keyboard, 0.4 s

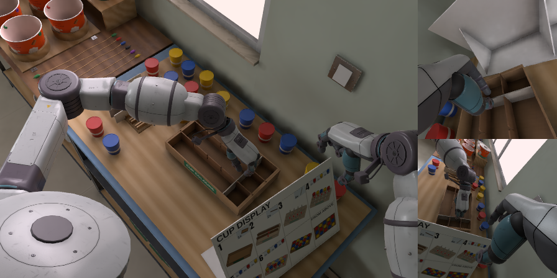R 324 780 441, 0 100 0, -37 0 93, 48, tips 22 11 153, 22 104 155, 8 55 93. L 142 1083 580, 11 99 -5, -85 12 52, 0, tips 21 -43 153, 24 -73 155, 9 -54 82. Camera 1169, 2 84 54, 100 -2 0

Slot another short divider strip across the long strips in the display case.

R> x1 L> a63 r33 w49 e1 z3 middle 0 0 3
